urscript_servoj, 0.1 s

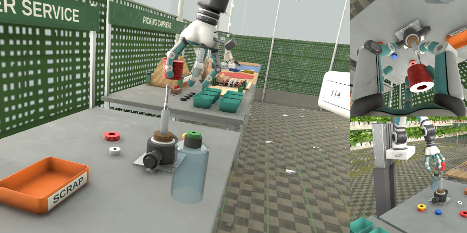R joints 45 13 122 11 34 -39, 417 -322 253, 21 -6 -98, 94 -25 22, 89, tips 0 -51 146, 49 -16 147, 33 42 147, -32 42 147, -48 -16 147. Torso joints 716. Base. Camera 545 454 353, -13 -96 -27, -99 11 9
servoj([0.7934, 0.2309, 2.1265, 0.1978, 0.6001, -0.6859])
rq_move(112)
set_thumb([0.000, -0.051, 0.146])
set_index([0.049, -0.016, 0.147])
set_middle([0.033, 0.042, 0.147])
set_ring([-0.032, 0.042, 0.147])
set_little([-0.048, -0.016, 0.147])
set_torso([0.716])
set_base([0.000, 0.000, 0.0000])

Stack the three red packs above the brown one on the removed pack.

servoj([0.8718, 0.2810, 2.1119, 0.2225, 0.5732, -0.7606])
rq_move(136)
set_index([0.049, -0.016, 0.146])
set_middle([0.019, 0.038, 0.145])
set_ring([-0.018, 0.039, 0.145])
set_little([-0.048, -0.016, 0.146])
set_base([0.000, 0.000, -0.0002])
